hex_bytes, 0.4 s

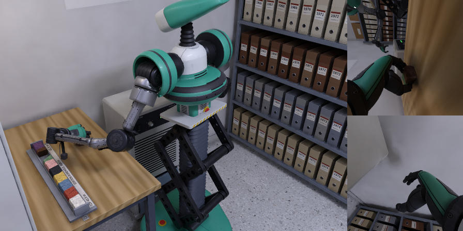R -12 813 1940, 47 69 56, -69 -11 72, 68, tips 15 5 125, 24 88 126, 7 88 125, -10 40 66, -21 39 60. L -481 899 1306, -22 69 69, -91 10 -40, 41, tips 14 -18 124, 24 -75 125, 6 -73 125, -10 -40 62, -21 -40 56. Base. Camera 924, 0 51 86, 100 1 0

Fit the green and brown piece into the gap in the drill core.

80080080080080080049F8008008008008008008008008008008008008008008006977E668777A7F3776BAB80181F8097FE8157FC8028097FD8017FA7DA7F87FA7E1800800800
